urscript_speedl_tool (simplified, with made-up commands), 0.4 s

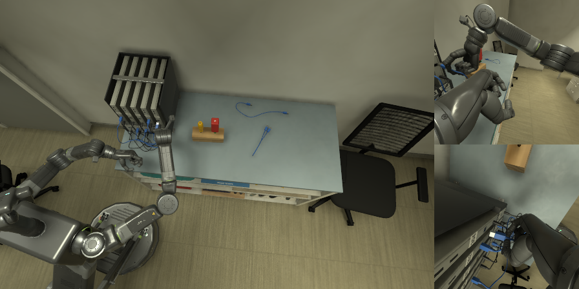R -338 1164 526, -77 40 50, 47 88 0, 0, tips 17 40 105, 20 54 108, 7 45 63, -10 43 56, -22 42 51. L -403 1163 306, 47 66 -59, -87 25 -42, 12, tips 17 -28 106, 18 -66 107, 6 -44 74, -10 -41 66, -21 -40 59. Base. Camera 1354, 1 93 36, 100 -1 0

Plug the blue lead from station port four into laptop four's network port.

right: speedl(in_tool([0.009, 0.008, 0.016, -0.15, 0.10, 0.17]), a=5)
right: rq_move(255)
right: set_thumb([0.000, 0.000, 0.000])
right: set_index([0.000, 0.000, 0.000])
right: set_middle([0.000, 0.000, 0.000])
right: set_ring([0.000, 0.000, 0.000])
right: set_little([0.000, 0.000, 0.000])
left: speedl(in_tool([0.000, 0.000, 0.000, 0.00, 0.00, 0.00]), a=5)
left: rq_move(223)
left: set_thumb([0.000, 0.000, 0.000])
left: set_index([0.000, 0.000, 0.000])
left: set_middle([0.000, 0.000, 0.000])
left: set_ring([0.000, 0.000, 0.000])
left: set_little([0.000, 0.000, 0.000])
set_base([0.000, 0.000, 0.000])
